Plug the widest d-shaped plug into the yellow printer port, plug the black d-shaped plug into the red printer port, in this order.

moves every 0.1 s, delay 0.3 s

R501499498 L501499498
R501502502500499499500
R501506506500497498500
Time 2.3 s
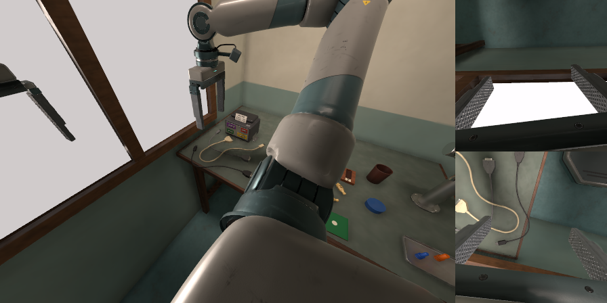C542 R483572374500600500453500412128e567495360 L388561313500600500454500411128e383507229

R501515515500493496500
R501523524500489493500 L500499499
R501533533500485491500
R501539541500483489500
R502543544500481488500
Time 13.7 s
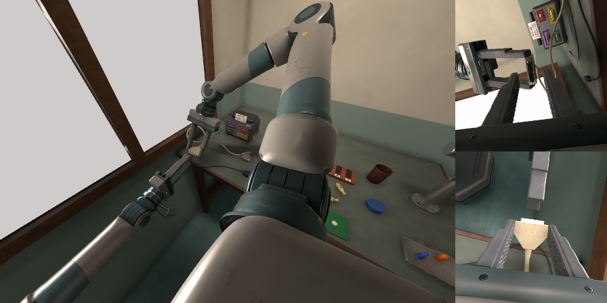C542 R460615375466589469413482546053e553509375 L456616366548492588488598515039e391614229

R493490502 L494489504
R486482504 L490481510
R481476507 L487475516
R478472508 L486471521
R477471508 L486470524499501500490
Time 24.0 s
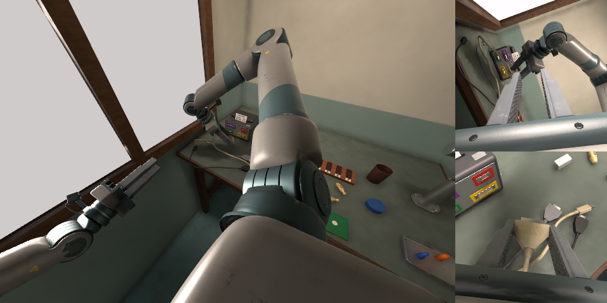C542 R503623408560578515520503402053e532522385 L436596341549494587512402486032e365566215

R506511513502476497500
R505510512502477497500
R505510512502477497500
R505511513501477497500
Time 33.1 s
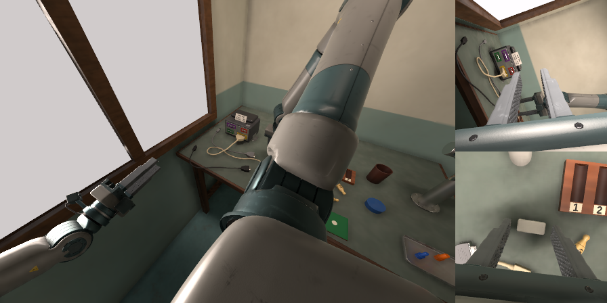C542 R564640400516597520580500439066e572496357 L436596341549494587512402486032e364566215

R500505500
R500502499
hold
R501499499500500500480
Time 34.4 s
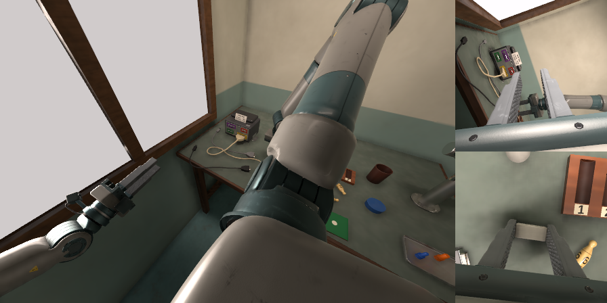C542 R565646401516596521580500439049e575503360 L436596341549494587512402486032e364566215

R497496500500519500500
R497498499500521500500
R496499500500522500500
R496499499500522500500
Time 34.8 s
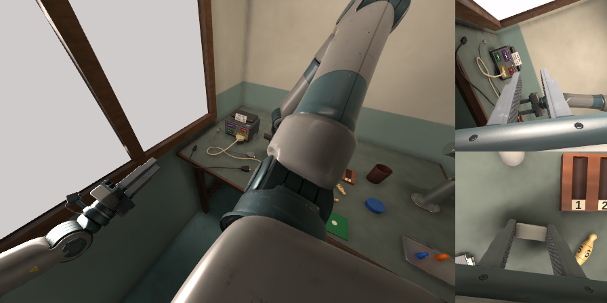C542 R564645401518596519572500430049e575502360 L436596341549494587512402486032e364566215

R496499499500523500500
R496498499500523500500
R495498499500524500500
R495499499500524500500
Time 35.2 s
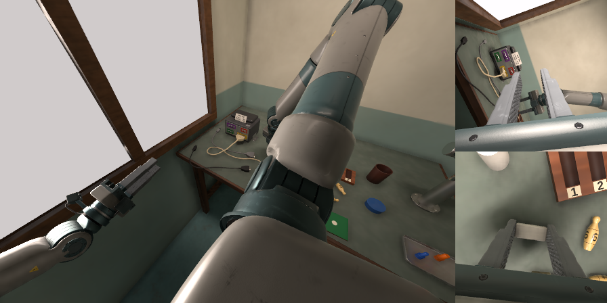C542 R563645401522597513552500415049e574504362 L436596341549494587512402486032e364566215

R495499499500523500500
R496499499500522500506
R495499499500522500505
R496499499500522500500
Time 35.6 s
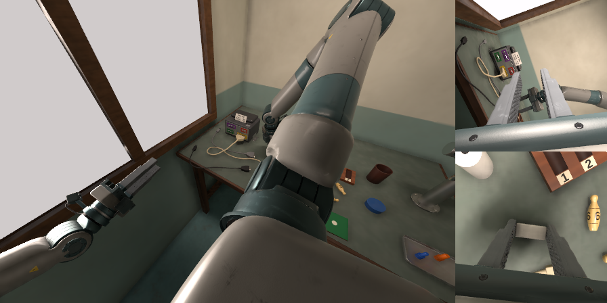C542 R561645401525597507526500404050e573506363 L436596341549494587512402486032e364566215

R495500499500521500500
R496502499500517500500
R497504499500512500500
R499506499500507500500
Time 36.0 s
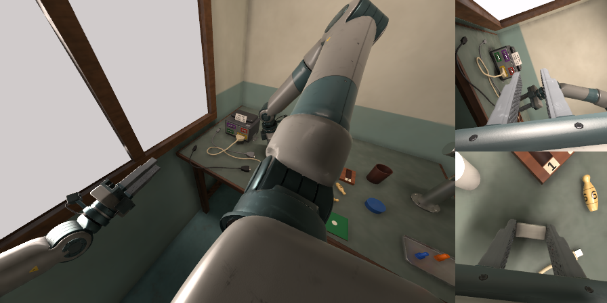C542 R560645401526596500501500400049e572508365 L436596341549494587512402486032e364566215

R500507499500504500515
R500507499
hold
hold
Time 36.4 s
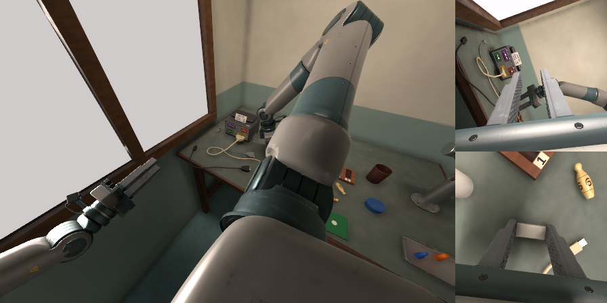C542 R559645402526596496487500401052e572510367 L436596341549494587512402486032e364566215

hold
hold
hold
hold
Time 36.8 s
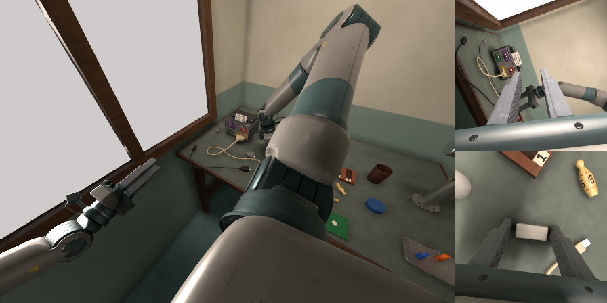C542 R558647401526596496486500401064e572511367 L436596341549494587512402486032e364566214

hold
hold
R499492499
R497484499
R493474498500500499500
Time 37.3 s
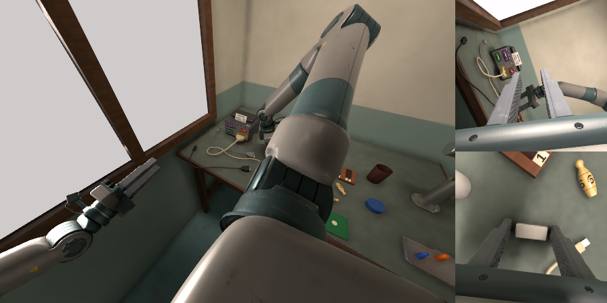C542 R558647401526596496486500401064e572511367 L436596341549494587512402486032e364566214

R488467495500499497494
R478465489499499493500
R468469482498499489500
R459477477498499485500
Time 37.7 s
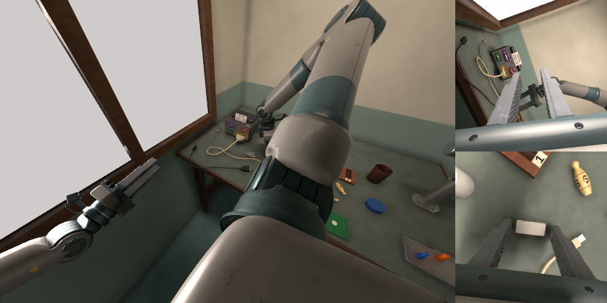C542 R557641401527596496486500401062e572508366 L436596341549494587512402486032e364566214

R455485473498499483500
R453490472498499482500e471534532
R454492472498499483500e475547534
R459492474498500484500
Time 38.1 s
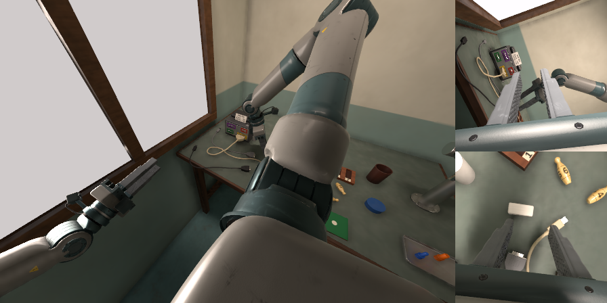C542 R546632396539592495488500401058e566504367 L436596341549494587512402486032e364566215

R466493478499500487500
R473494481499500489500
R476495484499500491500
R478499484499500491500e461515515
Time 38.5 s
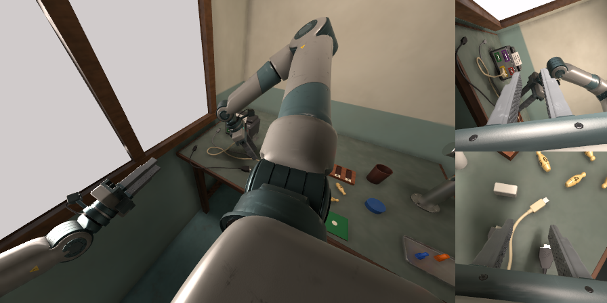C542 R531629387556582494489500401058e557516377 L436596341549494587512402486032e365566215

R479504484498500491500e448503513
R482511484498500492500e444500511
R490518488499500494500e457505509
R498523492
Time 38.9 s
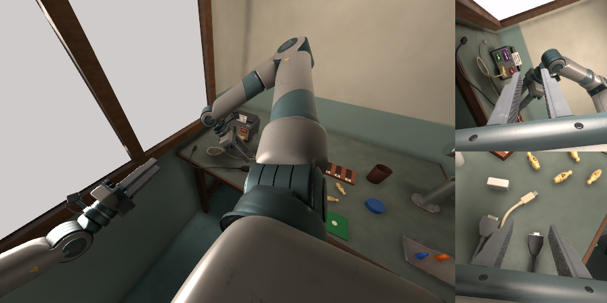C542 R522628382566575493489501401058e548526383 L436596341549494587512402486032e364566214

R504521495
R505516497
hold
hold
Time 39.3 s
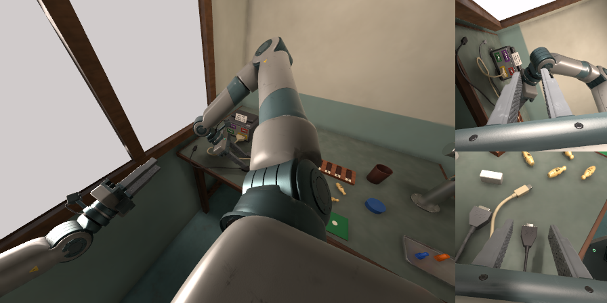C542 R520635379571570492489500401058e534527387 L436596341549494587512402486032e365566215

hold
hold
hold
R502501499500500500487
R503504499
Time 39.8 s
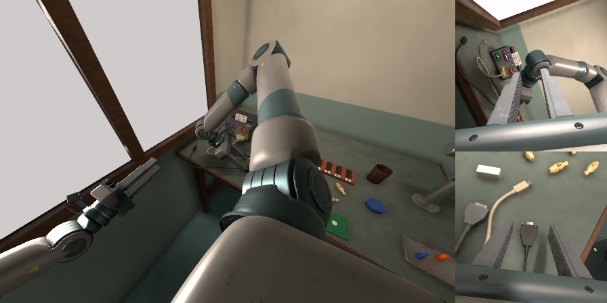C542 R520638379571570492489500401058e532530387 L436596341549494587512402486032e365566215

R505508498
R507512498
R509515498
R509515499
R508513499
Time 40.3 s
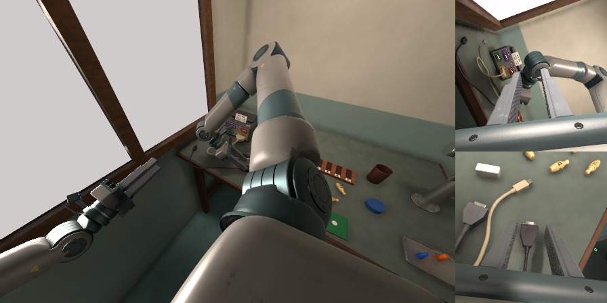C542 R521640379571570492489500401045e532530388 L436596341549494587512402486032e365566215

R505508499
R503504498
hold
hold
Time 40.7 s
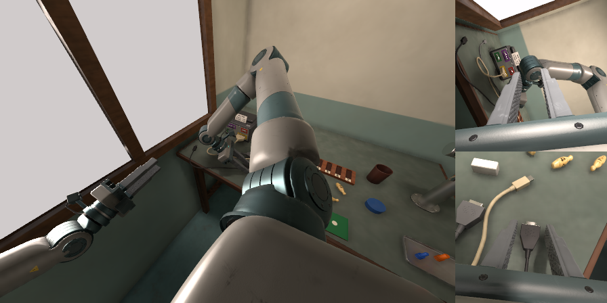C542 R524645379571570492489500401045e532533388 L436596341549494587512402486032e365566214

R501499499500501500460
R501499499500501500460
R501499499500500500469
hold
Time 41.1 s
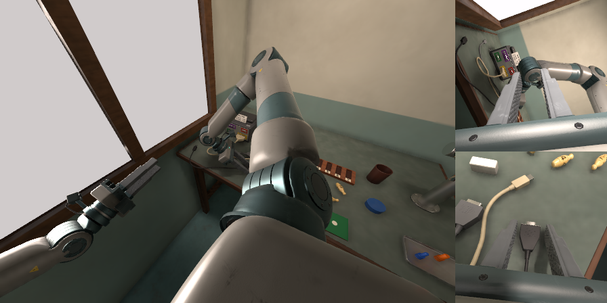C542 R524646378571570492489500401044e532534388 L436596341549494587512402486032e365566215

hold
hold
hold
hold
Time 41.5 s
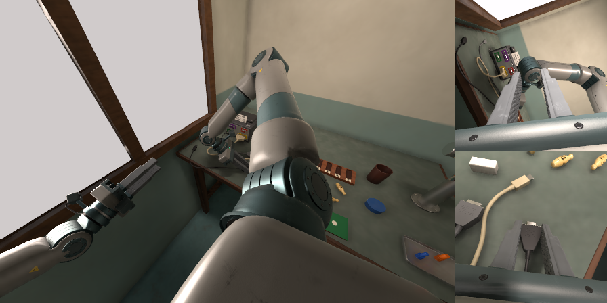C542 R524646379571570492489500401031e532534388 L436596341549494587512402486032e365566215

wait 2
R501494499
R501488499
R501476499
R501466500500499500500
R499461505500496500500
R498462510500492499500
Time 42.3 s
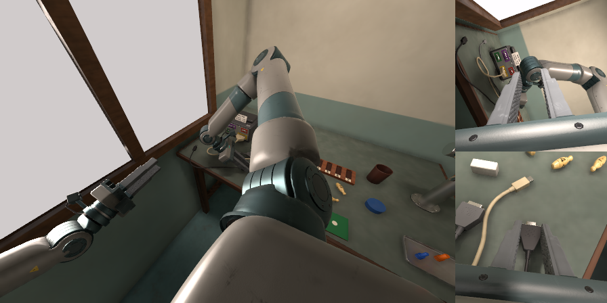C542 R524644379571570492489500401031e533533388 L436596341549494587512402486032e365566214

R496469518500486499500
R494475524500481499500
R492481528500478500500
R491483530501477500500
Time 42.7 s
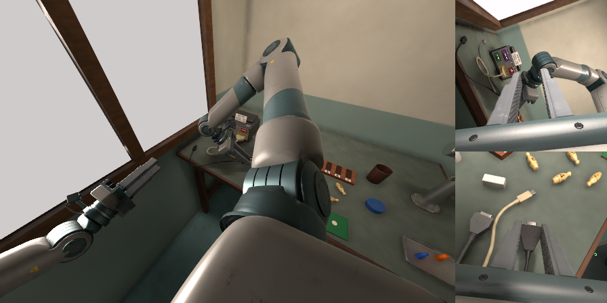C542 R523632381570571496494500400031e539528386 L436596341549494587512402486032e364566215

R491485531501476500500
R490486531501475500500
R490489530500476500500
R490492529500477500500
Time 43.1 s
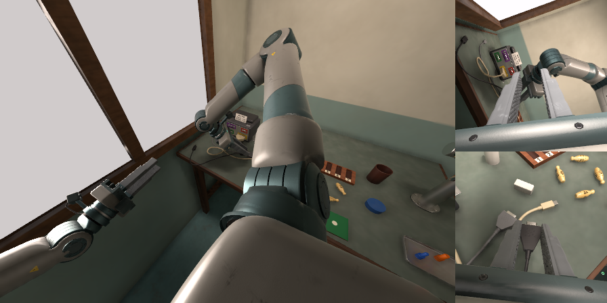C542 R521626391570571513519499402031e538522384 L436596341549494587512402486032e365566214

R490497529500477500500
R489501530501476500500
R489503531501475500500
R488504531501476501500
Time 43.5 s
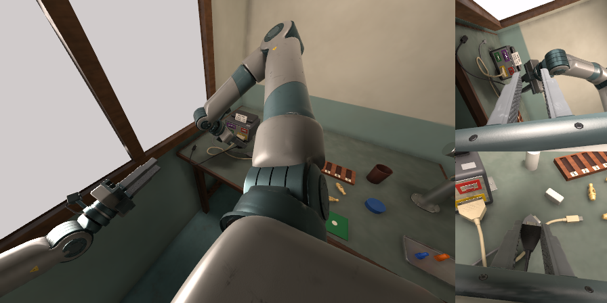C542 R518623401564571531545499411031e538518383 L436596341549494587512402486032e365566215

R489504530500476501500
R491504529500478500500
R495504527501482500500
R500504524501487500500
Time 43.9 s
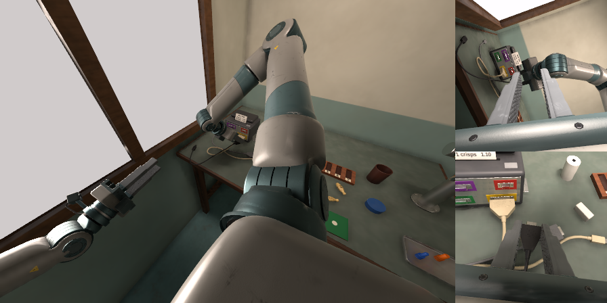C542 R514624412553570548568500426031e539517383 L436596341549494587512402486032e365566215

R503503519501492501500
R505502513
R504501506500498500500
hold
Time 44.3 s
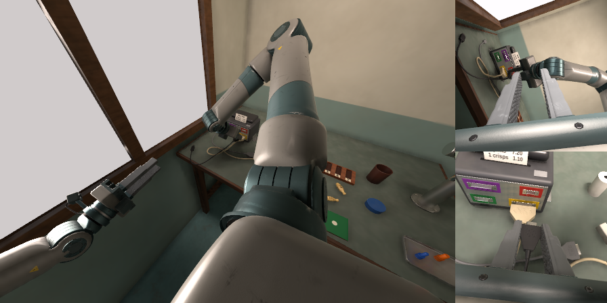C542 R512626420543570557580499440031e542517382 L436596341549494587512402486032e365566215

hold
hold
R501498499
hold
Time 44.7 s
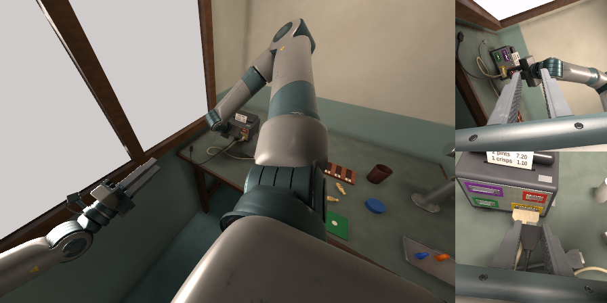C542 R513627424541570558582500443031e544517381 L436596341549494587512402486032e365566214

R503498502
R506498507
R509497512
R512496517501499500500
R513496518
R511497514
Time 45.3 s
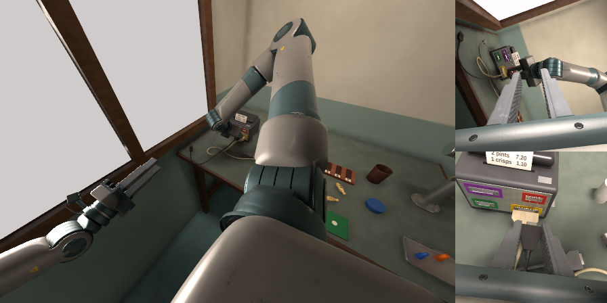C542 R514627424541570558582499443031e545517381 L436596341549494587512402486032e365566214

R508498510
R506498506
R504498505
R504498504
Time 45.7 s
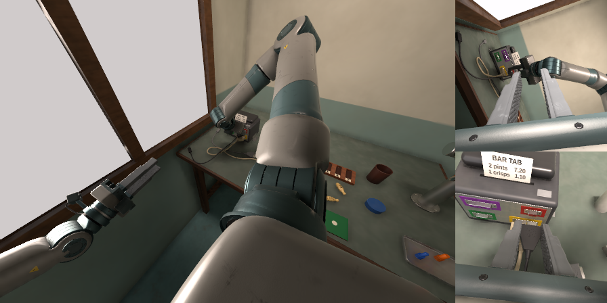C542 R518626430540570559583500444031e547516380 L436596341549494587512402486032e365566214

R504498504
R505498504
R506498506
R507498508
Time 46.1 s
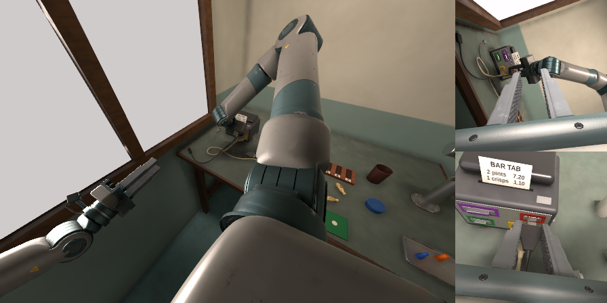C542 R519626433540570559583500444031e548516380 L436596341549494587512402486032e365566214

R508498509
R508498510
hold
hold
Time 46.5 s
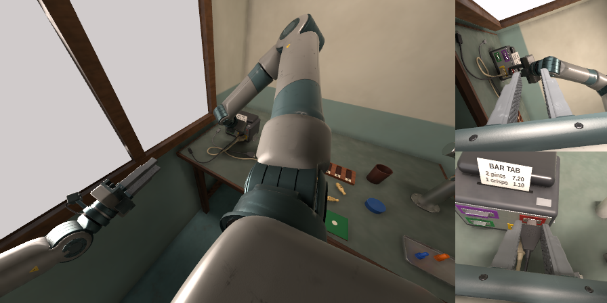C542 R520627434540571558583500444031e549515380 L436596341549494587512402486032e365566215

hold
R504498504 L501499500
R502498501
R500498499 L501499499
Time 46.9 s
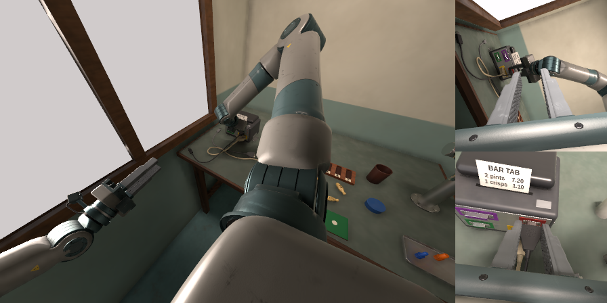C542 R521627435539572557583500444031e549515380 L437596342549494587512402486032e365566216

R500498497
R500498497
L501499498
hold
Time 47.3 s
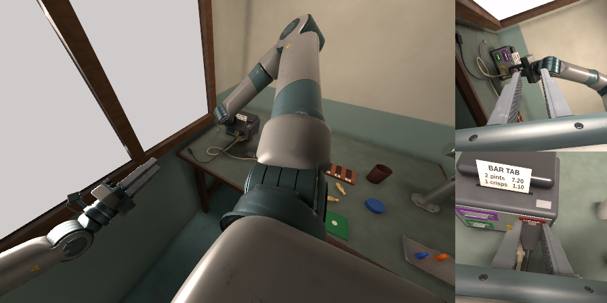C542 R520627434540571558583500444031e549515379 L436596341549494587512402486032e365566215

hold
hold
R501498499
R502498500500500500516
L500498498
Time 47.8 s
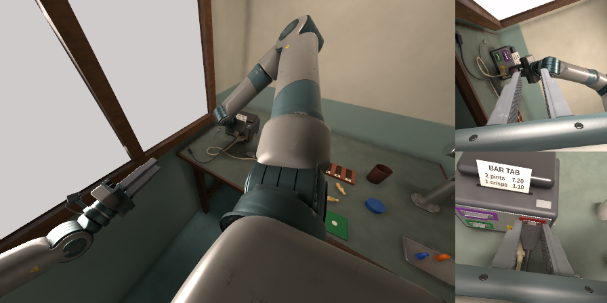C542 R520627434540570559583500444031e548516379 L436596341549494587512402486032e365567214

hold
R501499499
R500498498
R499494496
R496488492 L501499498
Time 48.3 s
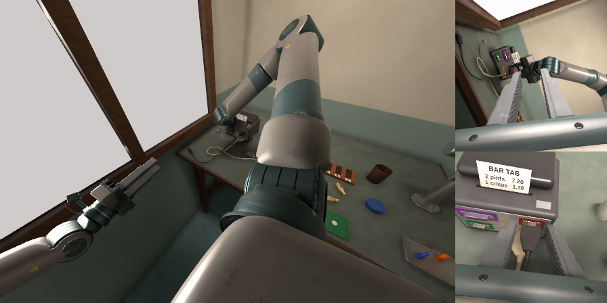C542 R521627434540570559583500444047e548516380 L436596341549494587512402486032e365567214

R491477484
R486466477
R482457472
R481452470
R482451472
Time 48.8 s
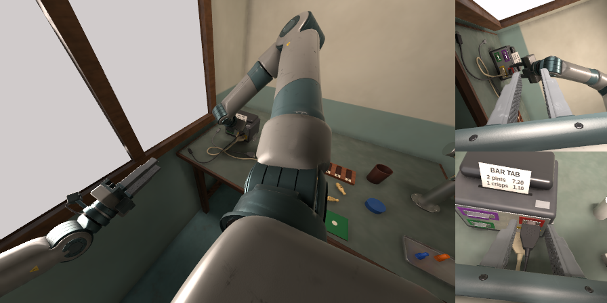C542 R520625433540570559583500444047e548513379 L436596341549494587512402486032e365566214

R485453475
R489463481
R493473487
R497485492
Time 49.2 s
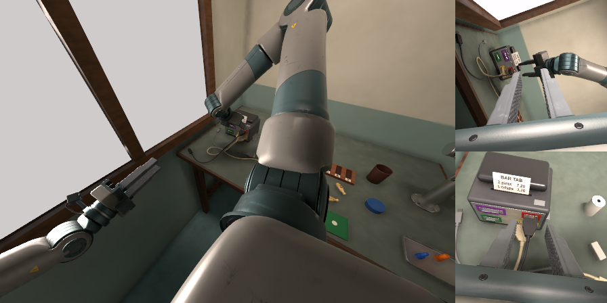C542 R513609424540570559583500444047e546502374 L436596341549494587512402486032e365567214

hold
R500497498
hold
hold
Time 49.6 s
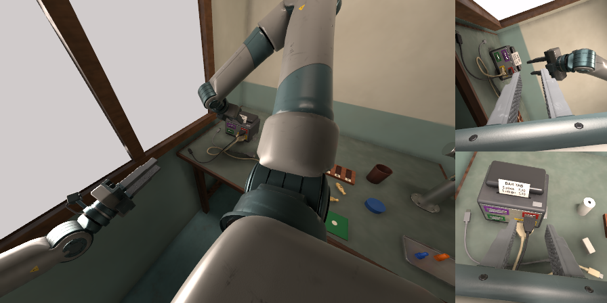C542 R510599419540570559583500444047e546495369 L436596341549494587512402486032e365567215

hold
hold
hold
hold
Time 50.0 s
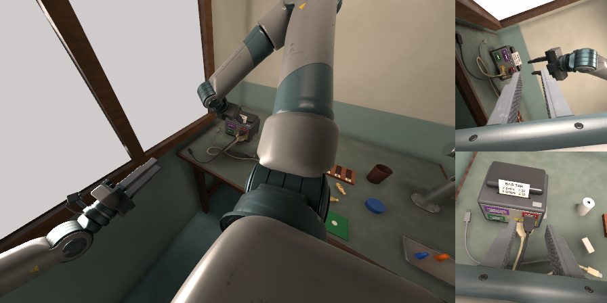C542 R510599418540570559583500444047e545494369 L436596341549494587512402486032e365567215

hold
hold
hold
hold
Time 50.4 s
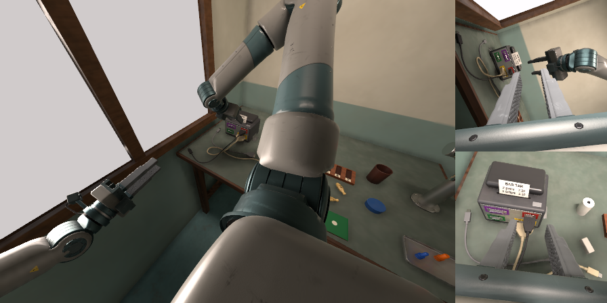C542 R510599418540570559583500444047e545494369 L436596341549494587512402486032e365567215

done
